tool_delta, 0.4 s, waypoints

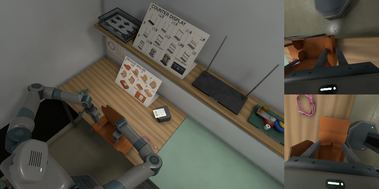R -15 1420 553, 0 100 1, -61 0 -79, 93. L -206 1439 684, 29 93 -21, -75 36 56, 35. Base. Camera 2308, 9 82 57, 99 -11 0

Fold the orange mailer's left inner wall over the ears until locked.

R500501505499500500501 L500494511468489502501 B500500500
